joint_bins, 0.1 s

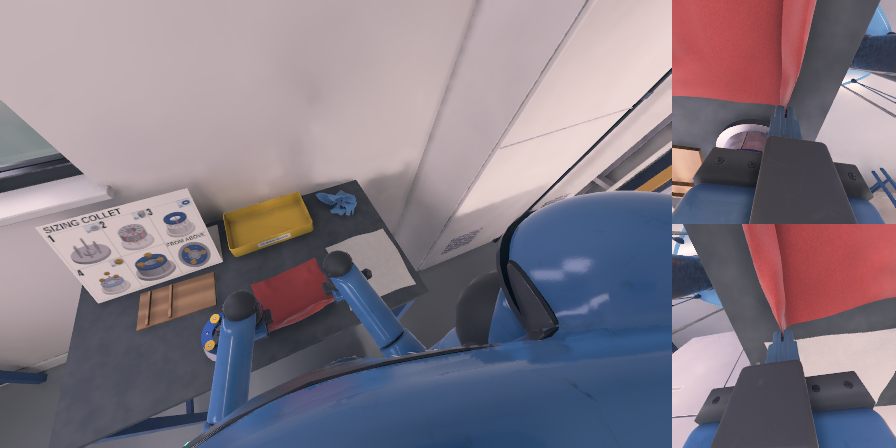R joints -16 -11 116 1 -106 -74, 347 -139 56, -2 0 -100, 100 -1 -2, 2. L joints -21 -11 115 0 -105 -69, 339 112 47, -3 0 -100, -100 1 3, 2. Torso joints 782. Base. Camera 97 -28 848, 54 -22 -81, -38 -92 0

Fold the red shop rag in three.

130 133 123 129 125 127 4 130 132 124 129 126 126 0 128 128 128 128
